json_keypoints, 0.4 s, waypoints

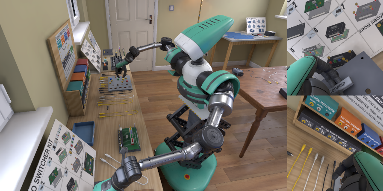R 421 -425 199, 1 0 -100, 92 -39 1, 10, tips 15 29 124, 15 65 126, 6 44 74, -10 40 66, -21 39 59. L 716 388 95, 1 0 -100, -98 19 -1, 11, tips 15 -35 124, 23 -60 125, 6 -60 125, -10 -41 57, -22 -42 52. Base. Camera 713 768 805, -31 -78 -54, -93 37 1
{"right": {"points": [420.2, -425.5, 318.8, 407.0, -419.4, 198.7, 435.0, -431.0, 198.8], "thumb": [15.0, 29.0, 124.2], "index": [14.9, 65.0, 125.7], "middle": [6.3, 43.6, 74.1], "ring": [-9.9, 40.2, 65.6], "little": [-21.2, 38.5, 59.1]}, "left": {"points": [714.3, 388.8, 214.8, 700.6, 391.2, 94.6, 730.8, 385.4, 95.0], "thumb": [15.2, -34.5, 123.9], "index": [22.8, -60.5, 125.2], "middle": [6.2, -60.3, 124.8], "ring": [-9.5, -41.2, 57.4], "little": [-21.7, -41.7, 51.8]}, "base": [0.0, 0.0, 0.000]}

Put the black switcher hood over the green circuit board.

{"right": {"points": [419.8, -425.7, 318.8, 406.9, -419.7, 198.8, 434.4, -431.2, 198.9], "thumb": [15.1, 29.3, 124.2], "index": [14.8, 65.4, 124.9], "middle": [6.1, 43.1, 73.8], "ring": [-9.9, 40.2, 65.7], "little": [-20.5, 38.7, 58.8]}, "left": {"points": [683.3, 345.5, 254.8, 673.7, 347.3, 134.8, 693.3, 343.4, 134.8], "thumb": [16.2, -53.5, 116.9], "index": [21.6, -51.4, 122.3], "middle": [5.7, -50.9, 120.6], "ring": [-10.5, -42.0, 56.5], "little": [-21.4, -41.7, 51.7]}, "base": [0.1, 0.1, 0.000]}
